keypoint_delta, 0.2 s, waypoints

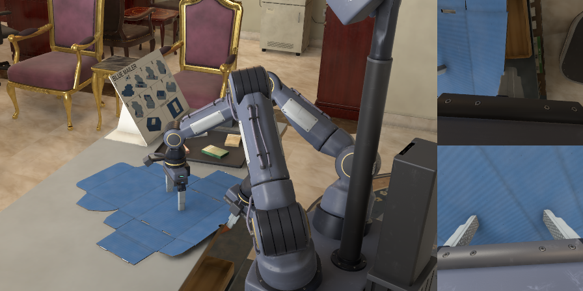R -118 930 1521, 0 100 0, -38 0 92, 110. L 60 939 1390, -33 91 26, 72 42 -55, 0. Base. Camera 945, 1 44 90, 100 -2 0

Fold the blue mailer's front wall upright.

R501508500500499500501500500 L495479504502501498496497503
